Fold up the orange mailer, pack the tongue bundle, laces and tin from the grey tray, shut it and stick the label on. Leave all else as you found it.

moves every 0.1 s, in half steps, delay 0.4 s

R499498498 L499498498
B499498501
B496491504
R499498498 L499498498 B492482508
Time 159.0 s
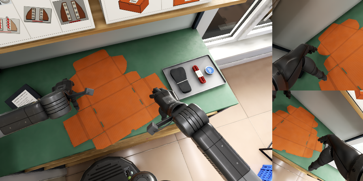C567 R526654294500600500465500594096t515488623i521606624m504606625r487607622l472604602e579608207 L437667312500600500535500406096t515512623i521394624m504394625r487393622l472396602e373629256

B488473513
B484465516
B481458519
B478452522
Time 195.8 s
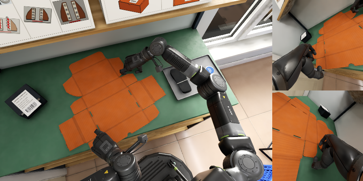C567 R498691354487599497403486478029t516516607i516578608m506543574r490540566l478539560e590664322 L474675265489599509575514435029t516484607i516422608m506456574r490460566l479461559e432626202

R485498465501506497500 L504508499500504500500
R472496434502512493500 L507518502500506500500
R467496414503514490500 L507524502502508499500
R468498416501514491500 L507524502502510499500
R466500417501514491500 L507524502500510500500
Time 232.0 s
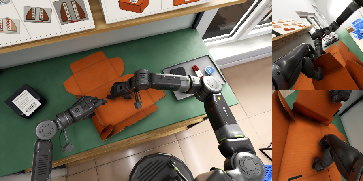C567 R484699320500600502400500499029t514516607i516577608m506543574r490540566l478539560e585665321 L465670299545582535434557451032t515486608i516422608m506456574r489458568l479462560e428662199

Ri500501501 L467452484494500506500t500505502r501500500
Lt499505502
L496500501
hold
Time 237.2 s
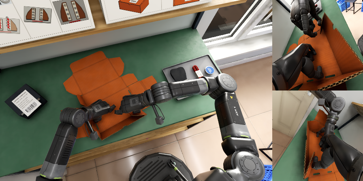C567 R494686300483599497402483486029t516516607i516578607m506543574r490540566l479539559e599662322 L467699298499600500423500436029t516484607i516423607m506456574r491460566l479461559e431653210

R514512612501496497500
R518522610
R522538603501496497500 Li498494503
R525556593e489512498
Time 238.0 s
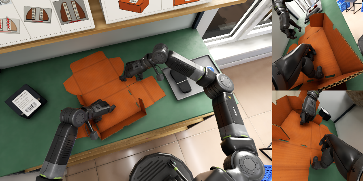C567 R499689344486599496403486481029t516516607i516578607m506543574r490540566l479539559e596663322 L467699299499600500423500436029t516484607i516423607m506456574r491460566l479461559e431653210

R485508493 Lt500502500
R482506492 L499532498
R487506492
hold
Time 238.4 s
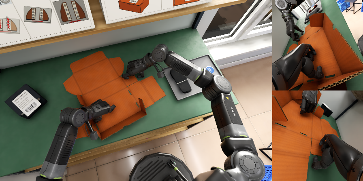C567 R501698350486599497403486480029t516516607i516578607m506543574r490540566l479539559e595666321 L467699298499600501423500436029t516484607i516423607m506456574r491460566l479461559e432653210

R492506494t500501500
Li498493503
hold
Rt501502499
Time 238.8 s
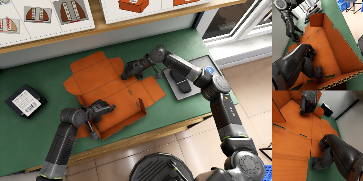C567 R499698349487599498403487480030t515515607i516578607m506543574r490540566l479539559e594666321 L467699298499600500423500436029t516484607i516422607m506456574r491460566l479461559e432653210

R495498498497500503500
R497490497497500510500
R496478499495500521500t502503499
R494470500494500530500 Lt500503501
R488462496491500535500
R483460489490500538500
R478460485491500539500
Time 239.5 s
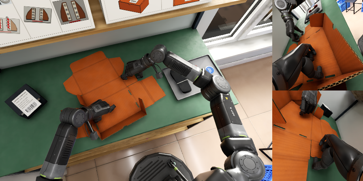C567 R499698349485599497403484480031t515515607i516578607m506543574r490540566l479539559e595666321 L467699298500600500423500436029t516484607i516422607m506456574r491460566l479461559e432653210

R472466480493500539500t500503499
R469474477492500532500
R464484477492500526500e497528492 Lt500501501
R460494476494500519500t501500500e492522494
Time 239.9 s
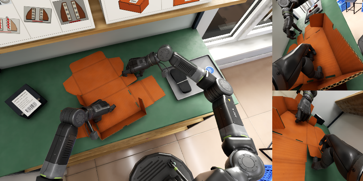C567 R498690349463592492409462481030t516515607i516578607m506543574r490540566l479539559e600671320 L467699299499600501423500436030t516485607i516422607m506456574r491460566l479461559e432653210

R457502475497500514500
R455508474t501497501 Lt501501501
R455514474t501493502 Li499495503
R456506478t501494502 L499532496497502499500
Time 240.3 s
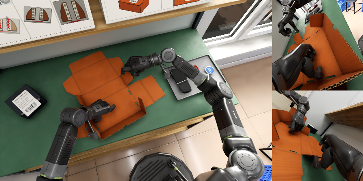C567 R494682346442581488421441483026t516519606i516578607m506543574r490540566l479539559e601676318 L467699299499600501423500436031t516485607i516421608m506456574r491460566l479461559e432653210

R463500479t500496501 L499532496t501501501i499496503
R464506481502500493500
R464514481503500484500 Li499497503
R464520481505500477500
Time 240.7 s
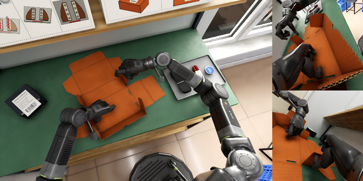C567 R486682342438578487424437484028t516518606i516578607m506543574r490540566l479539559e597678318 L467699299500600501423500436030t516484607i516420607m506456574r491460566l479461559e431653210

R465526481506500475500
R469532484507500472500t500501500e464464506 Lt500501501i499498503
R474534488505500473500
R485522495t500501499
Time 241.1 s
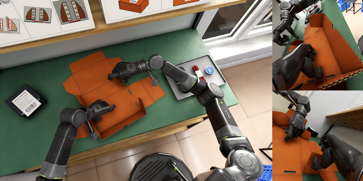C567 R478683338442581488421441484031t516514607i516578607m506543574r490540566l479539559e592677318 L467699299500600501423500436030t516484607i516420608m506456574r491460566l479461559e431653210

R497504499502500493500 Lt499501500i499499502
R517466507502498495500t500501499
R534428511502496493500
R547410513503494490500
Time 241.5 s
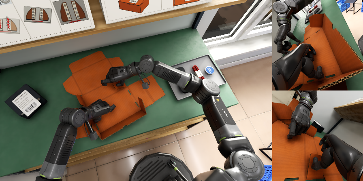C567 R473690334458590491411457481031t516515607i516578607m506543574r490540566l479539559e584670319 L467699299500600501423501436030t516484607i516421608m506456574r491460566l479461559e432653210

R557416510503494490500 Li499499502
R570438507503494490500 Li499500502
R587460505501494491500e564472507
R598484501501494491500
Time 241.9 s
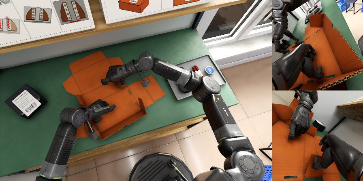C567 R475684335463593492410462480029t516516607i516578607m506543574r490540566l479539559e584666320 L467699299500600501423501436030t516484607i516421608m506456574r491460566l479461559e432653210

R599498498501494491500
R599512497502494489500
R596524500502494489500 Li500501502
R592536503503492490500
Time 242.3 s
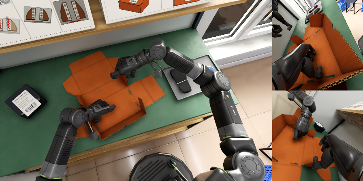C567 R490671336470595493408469475029t516517607i516578607m506543574r490540566l479539559e593658322 L467699299500600501423501436030t516484607i516421608m506456574r491460566l479461559e432653210

R589546504501492491500
R582554505500494489500 Lt499500501
R573562508502494489500e556506480
R550578508503494490500e537510485
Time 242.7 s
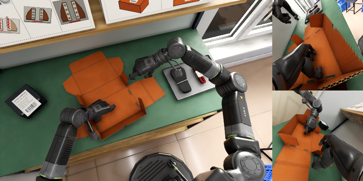C567 R511672336476597494408476471029t516517607i516578607m506543574r490540566l479539559e610658321 L467699299500600501423500436030t516484607i516421608m506456574r491460566l479461559e431653210

R524588508501494491500e516518490
R506578504 Lt499499500
R498554501501498497500 Li500502501
R490528497
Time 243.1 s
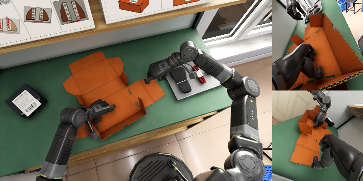C567 R529683337483598494408482466029t516517607i516578607m506543574r490540566l479539559e623660317 L467699299500600501423500436031t516485607i516421608m506456574r491460566l479461559e431653210

R487510494
R482506492t500499500 Lt499500501
R482504492
R487504494
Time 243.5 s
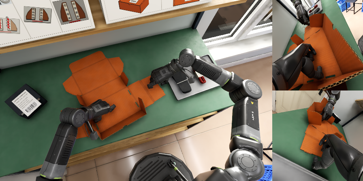C567 R533698338487599495408486463029t516517607i516578607m506543574r490540566l479539559e626664315 L467699299500600501423500436030t516484607i516421608m506456574r491460566l479461559e432653210

hold
Lt498500501
hold
hold
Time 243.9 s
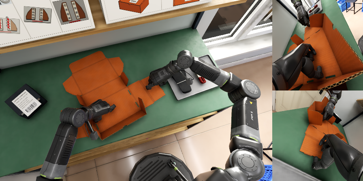C567 R531698337487599495408487463030t516516607i516578607m506543574r490540566l479539559e624664315 L467699299500600501423500436029t515484607i516422607m506456574r491460566l479461559e432653210

R493496498497500503500t500501500 Li500502502
R495486498494500508500
R495476498492500518500 Lt498501501
R493468498489500527500
R488460496487500534500
R482456492484500538500t500503498
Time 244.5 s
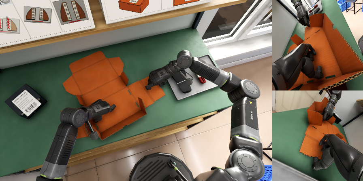C567 R530698336486599495408485463031t516515607i516578607m506543574r490540566l479539559e624665315 L467699299500600501423500436029t515484607i516422607m506456574r491460566l479461559e432653210

R476456487484500538500t500504498
R469462484483500536500 Lt497500501
R463470479486500533500t500504498e501518496
R460482478488498526500t500504499
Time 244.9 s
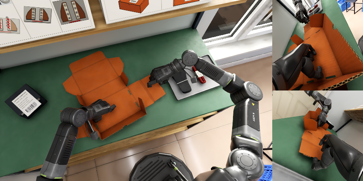C567 R529691336468594487413465465032t516514608i516578607m506543574r490540566l479539559e628666314 L467699299499600501423500436030t515484607i516423608m506456574r491460566l479461559e432653210

R467498484493498515500 Lt498499500
Rt500499500
Rt500496501 Li499500502
Rt499494502
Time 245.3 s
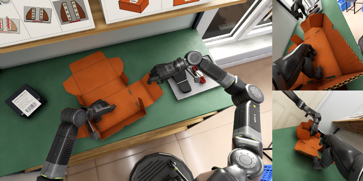C567 R525682334447582480423443470027t516518606i516578607m506543574r490540566l479539559e630669312 L468699299499600501423500436029t515484607i516423608m506456574r491460566l479461559e432653210

Rt499493502 Li500501501
Rt499492502
Rt499491502
Rt499490502 Lt499501501
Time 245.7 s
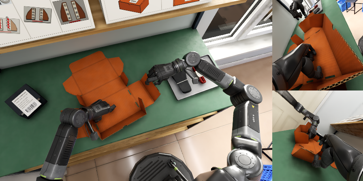C567 R523680332443580478426439470023t517522605i516578607m506543574r490540566l479539559e629670312 L467699299500600501423501436029t514484607i516422608m506456574r491460566l479461559e431653210

Rt499490502
hold
Rt499492501
hold
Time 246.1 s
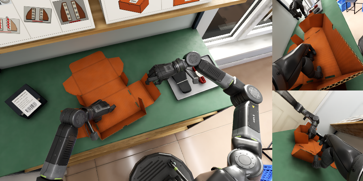C567 R523680332443579478426439470026t516519606i516578607m506543574r490540566l479539559e629670312 L467699299500600501423500436029t514483607i516422607m506456574r491460566l479461559e431653210

Rt500496500 Li500500502
Rt500498500
R483520495t500499499
Rt500500499
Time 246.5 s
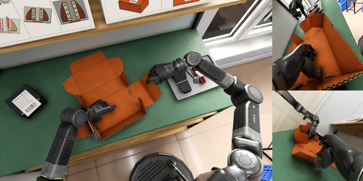C567 R524679333444580479426440470033t515513608i516578607m506543574r490540566l479539559e629669312 L467699299499600501423500436029t514484607i516422607m506456574r491460566l479461559e432653210

R487508498497498499500t500500499
R494496500499498496500t500500499
R505504509503498486500
R521524516510500475500t500500499
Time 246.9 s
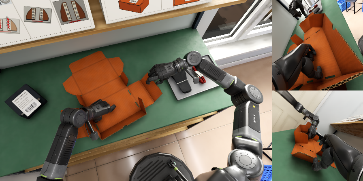C567 R524680333444580479426440470032t515513608i516578607m506543574r490540566l479539559e630669312 L467699299499600501423500436029t514484607i516422607m506456574r491460566l479461559e432653210

R526542520513500466500t500501499
R523552517512500464500t500501500
R512554510514500467500
R504554505513500472500 Lt499502502
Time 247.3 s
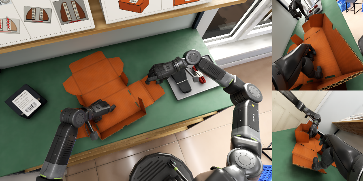C567 R525681333451585480422447469031t515514607i516578607m506543574r490540566l479539559e629668313 L467699299500600501423500436029t515483607i516422607m506456574r491460566l479461559e431653210

R492542496510500480500
R482528492504500488500
R477512489e487498507
R477502489499500503500 Li499500502
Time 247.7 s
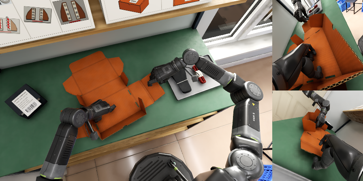C567 R530692337472595489411470465030t515515607i516578607m506543574r490540566l479539559e628666314 L467699299500600501423500436029t515484607i516422607m506456574r491460566l479461559e431653210

R485500493
R492500496
Li499499502
hold
